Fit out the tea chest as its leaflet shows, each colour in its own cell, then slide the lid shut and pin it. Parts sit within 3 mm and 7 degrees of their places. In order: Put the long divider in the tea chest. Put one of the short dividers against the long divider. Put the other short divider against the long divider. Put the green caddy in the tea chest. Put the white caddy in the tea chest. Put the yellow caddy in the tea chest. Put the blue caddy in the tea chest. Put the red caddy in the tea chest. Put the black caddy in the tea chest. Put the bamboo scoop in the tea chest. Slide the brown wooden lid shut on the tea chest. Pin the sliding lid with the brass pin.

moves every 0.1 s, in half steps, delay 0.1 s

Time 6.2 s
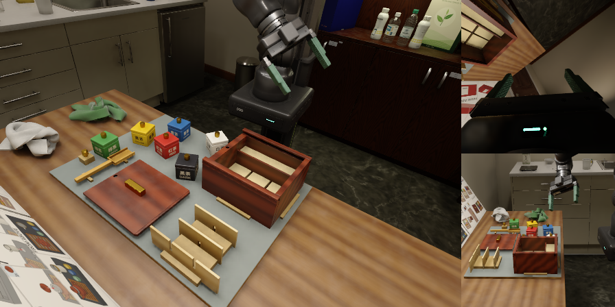C538 R550562404561564453578460547110e546466498

hold
B503504500
B511515500
B520528500
B526535500
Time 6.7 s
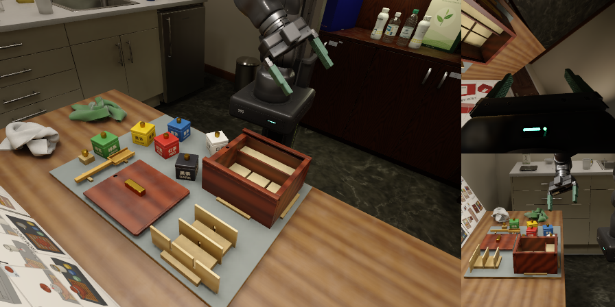C538 R551562401561563453578460548110e547466495

B525534500
B519526500
B509513500
hold
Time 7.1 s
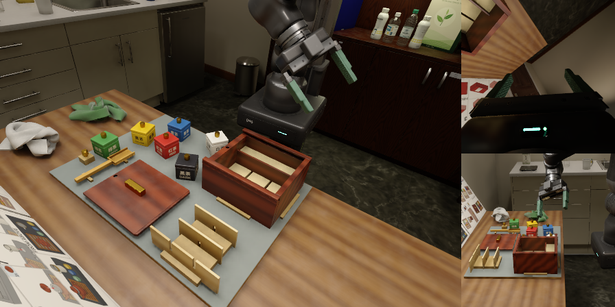C538 R559563384561564453578460547110e554466479

hold
hold
hold
R501500498
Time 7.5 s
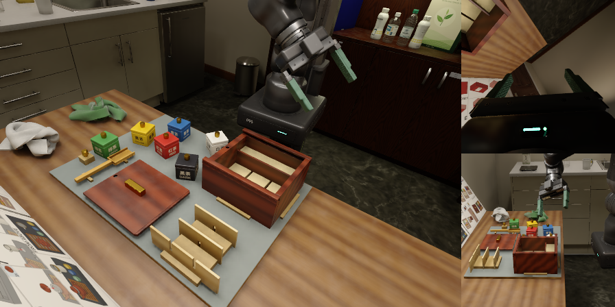C538 R558562385561564453578460547110e555466478

hold
hold
R487504486502496505460
R470510471502492513460
R453520452504486518460
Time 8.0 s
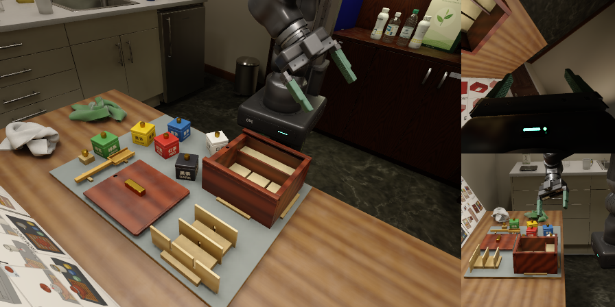C538 R558562385561564453578460548110e554466477

R439526441505484521460
R431532434508482524460
R429534433507482526461
R430536436507484526500
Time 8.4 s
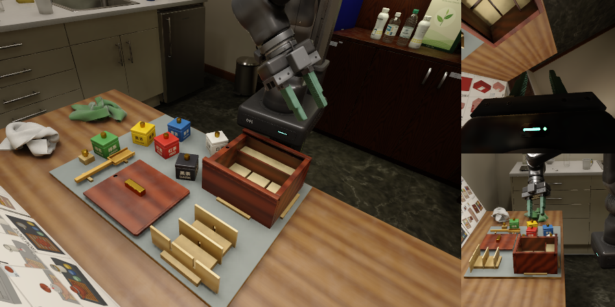C538 R545568371555575464577471556035e548468460

R426536438507484526500
R427538441508484524500
R427540441508486524500
R426542443508486524500
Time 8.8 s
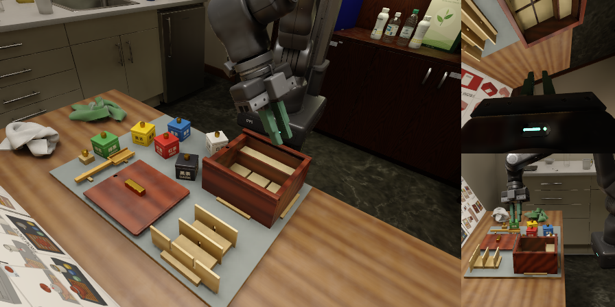C538 R529576357544586475574482565017e542475441

R425542445508484527500
R424544446508486527500
R426546447509486525500
R422548450509486525500
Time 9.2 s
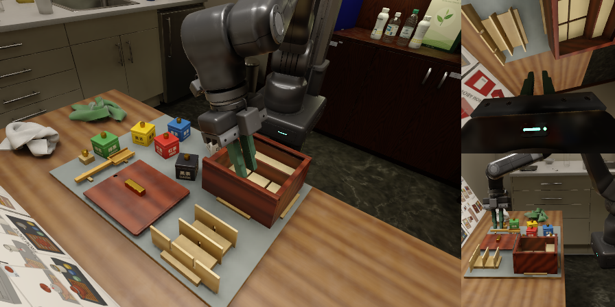C538 R512586344529595485569491572017e536485424

R422548450508486527500
R425548454509488525500
R429546458509488525500
R442536469507490522500
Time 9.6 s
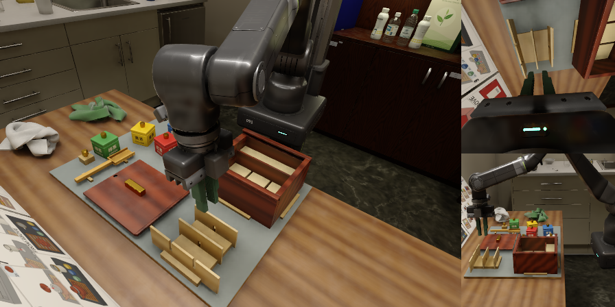C538 R495597333512599495562497579017e531499409

R461524479506494514500
R480510492503498508500
hold
hold
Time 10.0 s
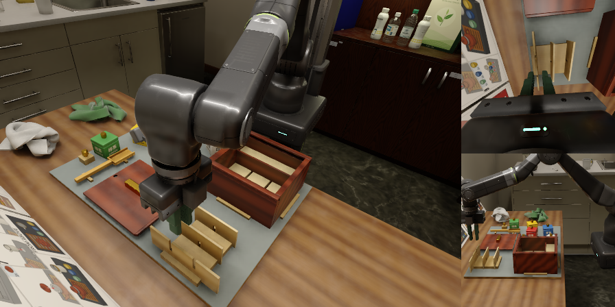C538 R486603327501600500558500582017e528508402

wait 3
R501498503
hold
hold
R501498503
hold
hold
R502512501
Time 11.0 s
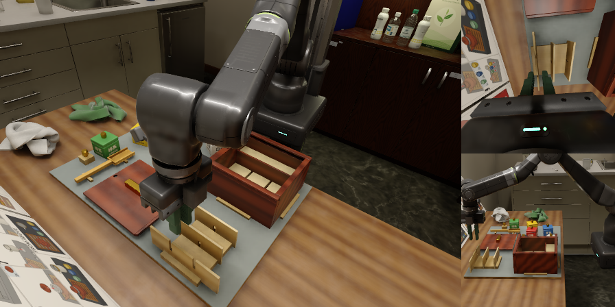C538 R486603327500600500558500582017e528507402

R501530498
R503548495
R503558495
R502558496
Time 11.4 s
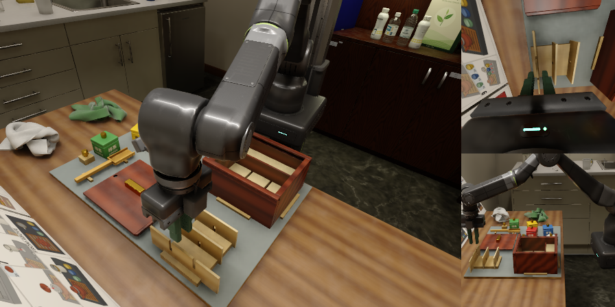C538 R486609327500600500558500582017e528510400

R501550498
R502540501500502500500
R502528501
R501512503
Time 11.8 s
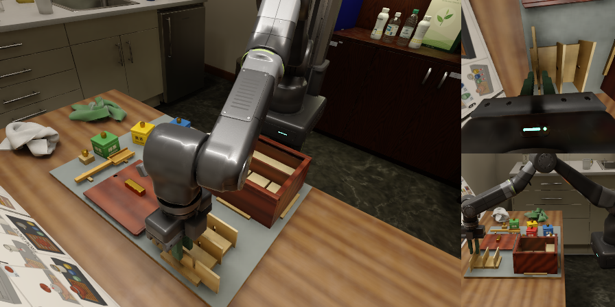C538 R486621326500600500558500581017e527516396

hold
hold
hold
R500498500500500500484
hold
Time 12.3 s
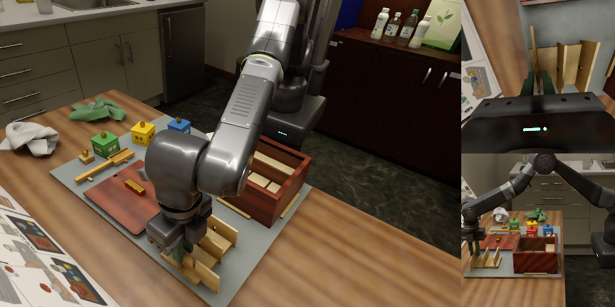C538 R486622326500600500559500581017e527517395

hold
hold
hold
hold
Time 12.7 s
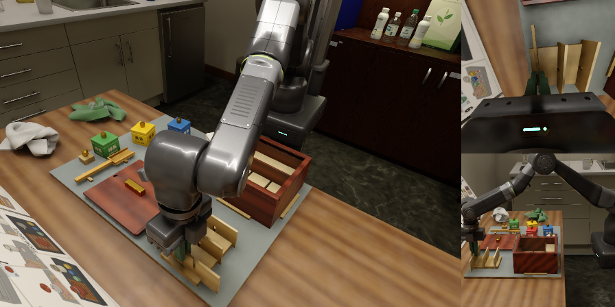C538 R486622326500600500558500581004e527517395

hold
hold
R501476503
R502452505
R509426516
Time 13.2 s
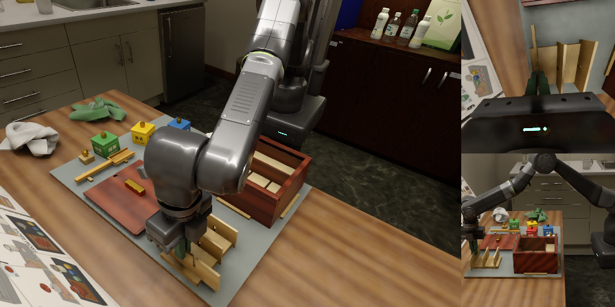C538 R486619326500600500558500581004e527516396

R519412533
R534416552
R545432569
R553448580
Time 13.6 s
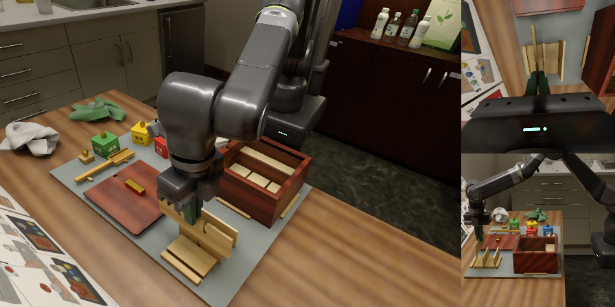C538 R492602334500600500559500581004e531503405

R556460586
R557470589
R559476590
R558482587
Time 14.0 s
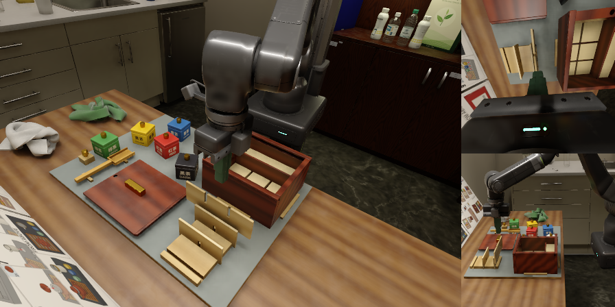C538 R504594353500600500558500581000e539487421

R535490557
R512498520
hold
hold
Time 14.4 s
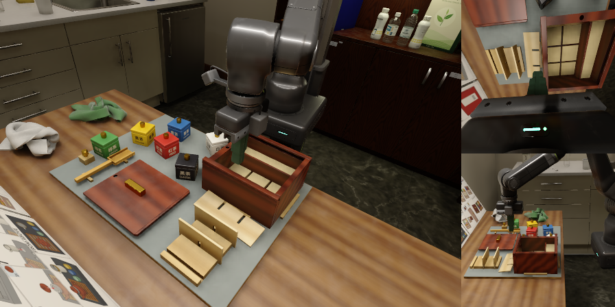C538 R510592362500600500559500581000e544480430

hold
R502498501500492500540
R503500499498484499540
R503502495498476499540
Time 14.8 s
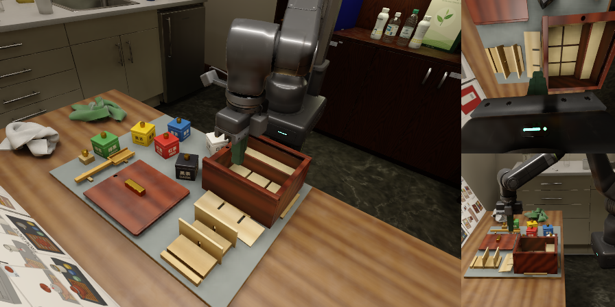C538 R511592362500600500555500583000e543480430

R504504493499468497540
R506504492497464496540
R504502493496464498526
R504502493496464498500
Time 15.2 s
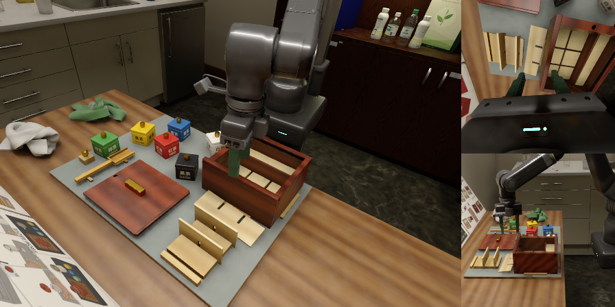C538 R511594360502600499537500593055e543481429

R505504491497464496500
R505502491499464497500
R506502494498464499500
R506504494496462498500
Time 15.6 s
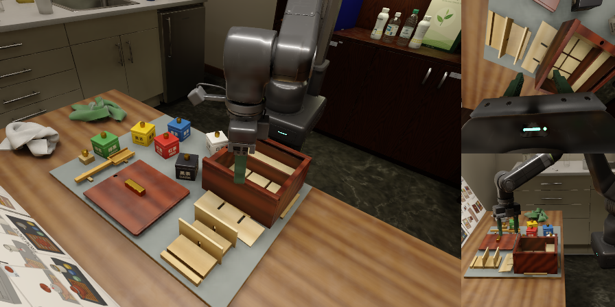C538 R512594358504600498506501600062e543482427

R504504493497462496500
R504504493497464496500
R506502494499464497500
R506502494499464497500
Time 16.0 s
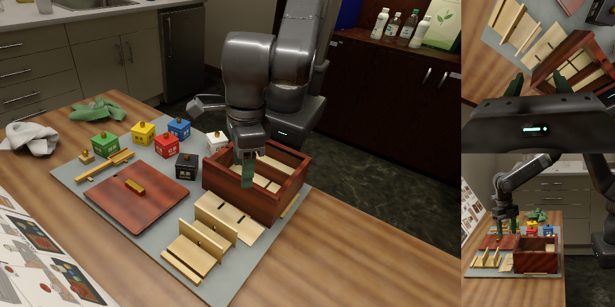C538 R513596356507600498478503597062e542483425

R504504493496464498500
R504504493496464498500
R506502494497464496500
R506504494499464497500
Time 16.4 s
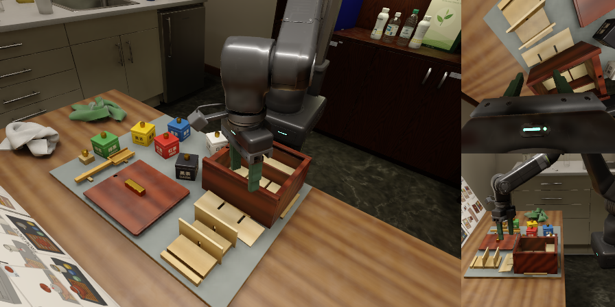C538 R514597354509600499452505587062e542484423

R504504493498464499500
R504502493496464498500
R504502493497464496500
R504504493499464497500
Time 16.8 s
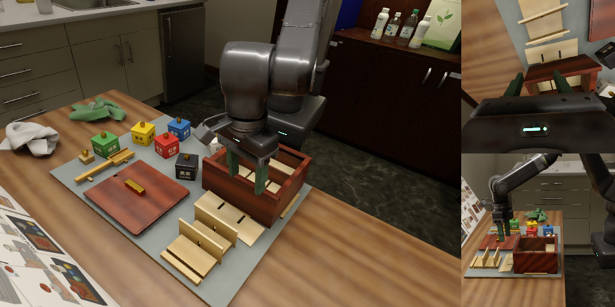C538 R515598352511599500429508570062e542486421

R504504493499464497500
R506502494497464496500
R506502494496464498500
R506504494496464498500
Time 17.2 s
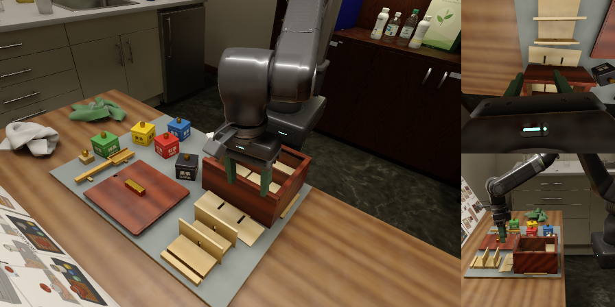C538 R516599350513599502413510548062e541488418

R504504493497464496500
R504502493499464497500
R503502495498464499500
R505504496496464498500
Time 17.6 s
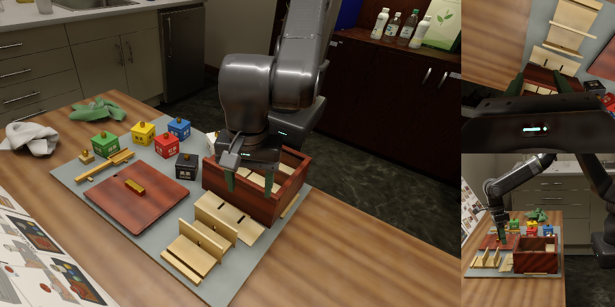C538 R517600348514599505403512522062e541490416

R506504494497464496500
R504504493499464497500
R504502493498464499500
R503502495496464498500
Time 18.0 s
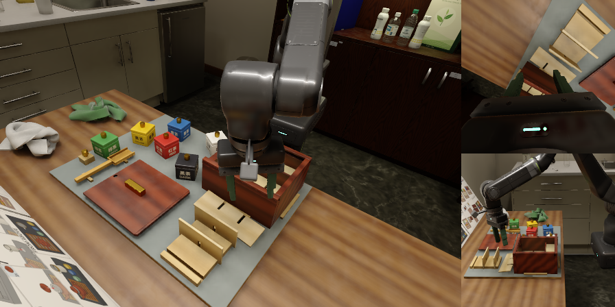C538 R518601346514599507401514494062e541492414

R503504495497464496500
R504504493497464496500
R504502493496464498500
R503502495498464499500
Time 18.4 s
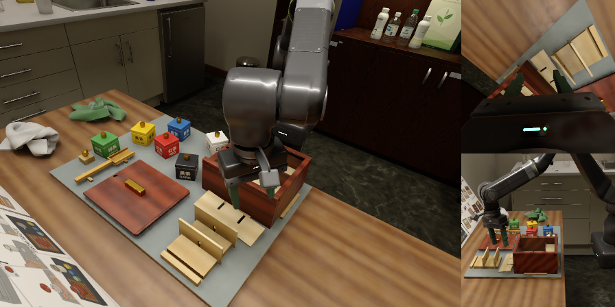C538 R519602344514599509407516467062e542494411

R503504495499464497500
R504504493497464496500
R504504493496464498500
R503508495496462498500
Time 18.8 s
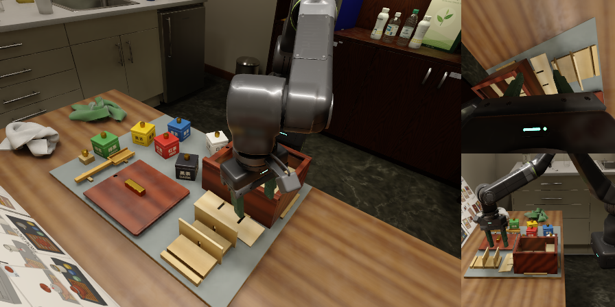C538 R520603342513598511420517442062e542496409

R505516496498464499500
R506536501498474499500
R508556506498484499500
R509566509
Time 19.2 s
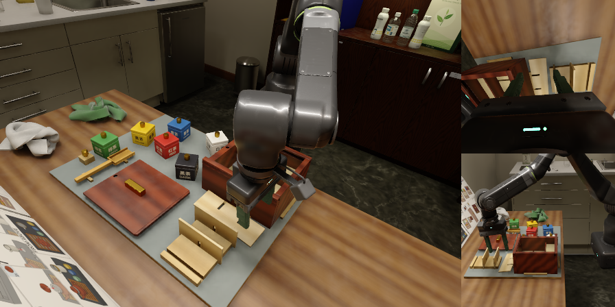C538 R521609342511599513436517425062e543498406

R508568511
R506558510
R504544509
R503524506
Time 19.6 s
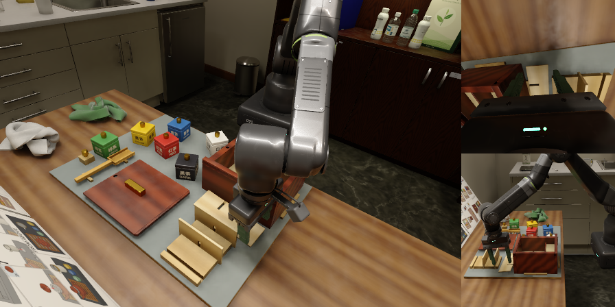C538 R522623343511599513437517424062e543504401

hold
hold
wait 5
R499500502
R500506504
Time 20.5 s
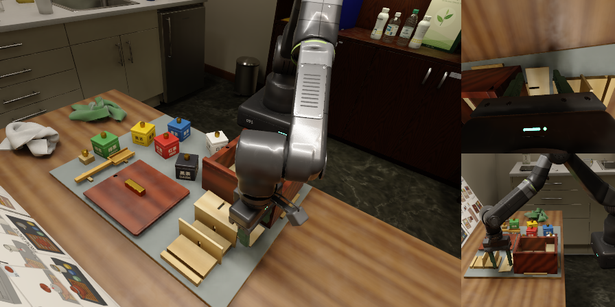C538 R523625344511599513437517424062e543505400

R500508504
R502510505
R502510505
R501510503
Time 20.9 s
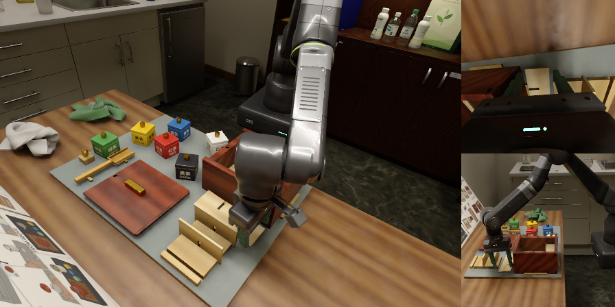C538 R523627344511599513437517424062e543506399

R501508503
R501508503
R502510505
R502510505
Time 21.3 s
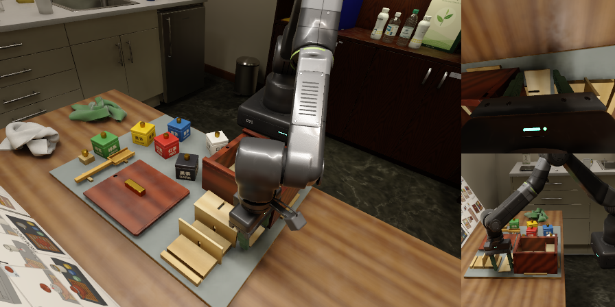C538 R523629344511599513437517424062e543507399

R501506503
hold
hold
R500502500500500500460
R498502499500500500460
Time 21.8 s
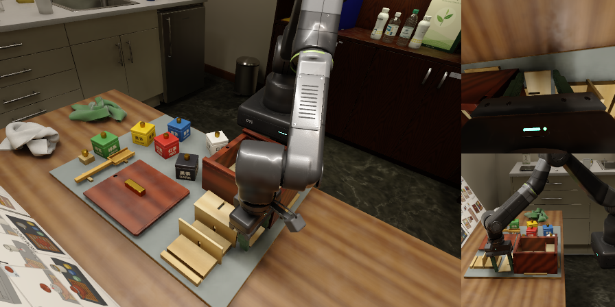C538 R523631345511599513437517424061e543508398

R498502499501500498460
R499502502501500498460
R499502502500500500490
R499502502500498500490
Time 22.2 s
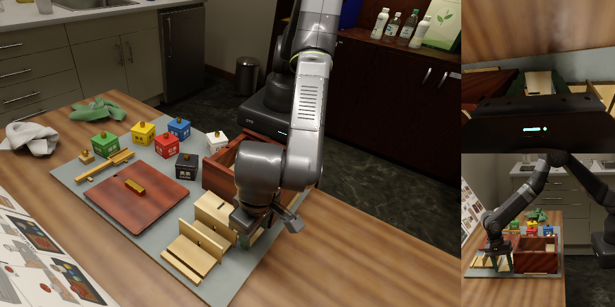C538 R523631344511598513437517424055e543508398

R499502502498498499490
hold
R501502503500500500500
hold
hold
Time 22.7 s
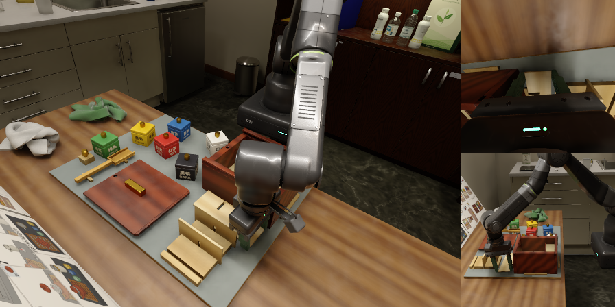C538 R523631344511599513437517424055e543508398

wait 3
R498486499
R496470498
R496462498
R496466500
R496478500
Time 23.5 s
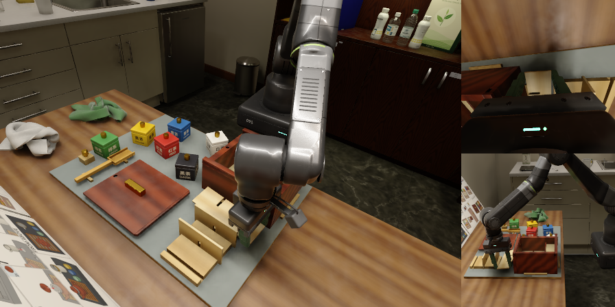C538 R523626344511599513437517424055e543506400

hold
R500498500
hold
R501498503
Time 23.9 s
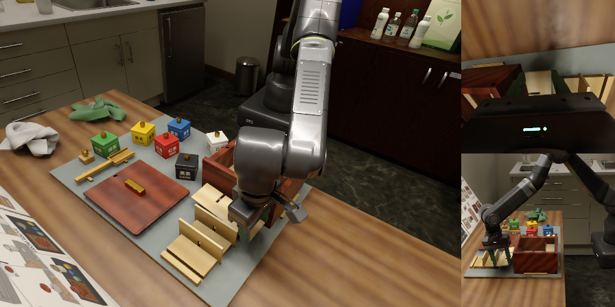C538 R522623343511599513437517424055e543505401

hold
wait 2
R498476499
R495454497
R491436495
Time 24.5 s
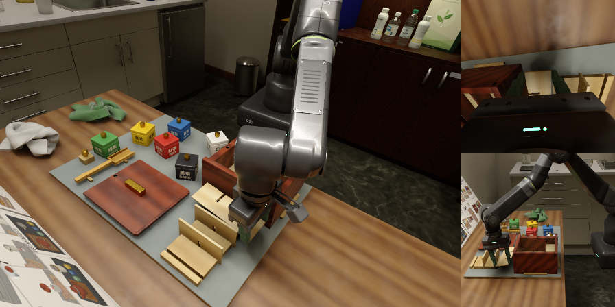C538 R522622343511599513437517424055e543504401

R490428493
R493422492
R496424495500504500500
R509442505499516502500
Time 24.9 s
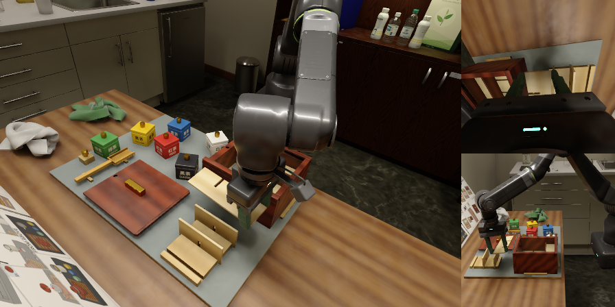C538 R521607341511599513437517424055e543498406

R521464516500530504500
R532484521499536506500
R535496523497536505500
R535500523497536505500
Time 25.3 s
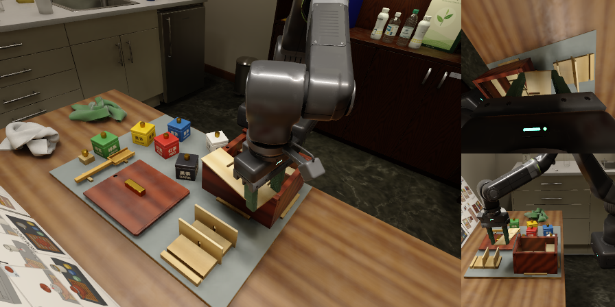C538 R524598343510599510423514437055e546492412

R534500525497536505500
R534500525497536505500
R534500525497536505500
R534502525499536506500
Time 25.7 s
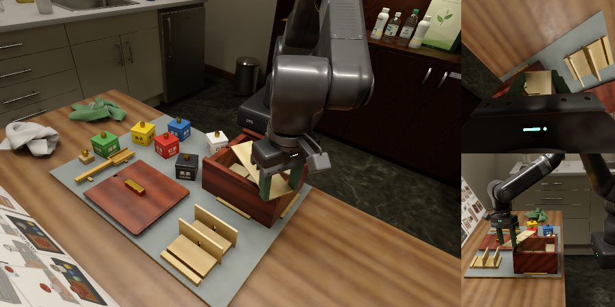C538 R532598348508600505409510461055e550487418

R533500524499536506500
R534500525498536504500
R533502527498536504500
R532506526497534505500
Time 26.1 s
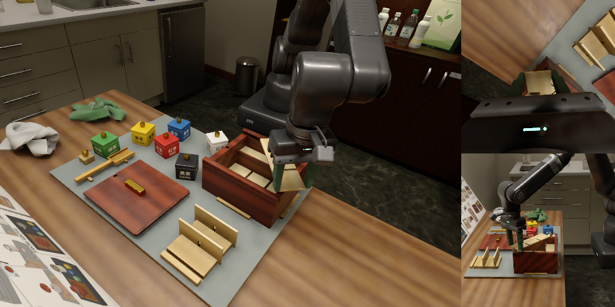C538 R540599353505600502401505487055e555483423

R531510523497532505500
R522522518498522504500
R511530510499512502500
R503526504
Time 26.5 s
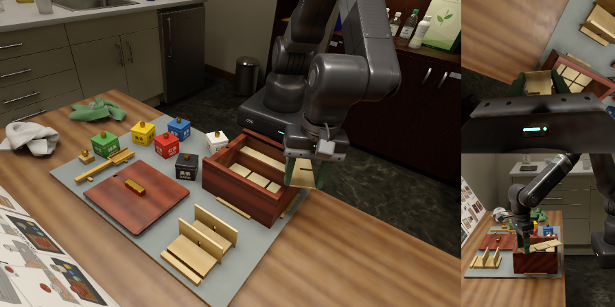C538 R546602358502600499401502510055e559482426

R501518503
R498506504500500500500
R498500504
hold
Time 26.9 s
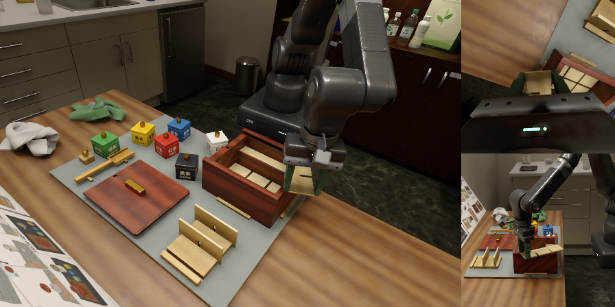C538 R547607358501600500401501512055e559483423

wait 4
R499498502500500500511
hold
hold
R501498503
hold
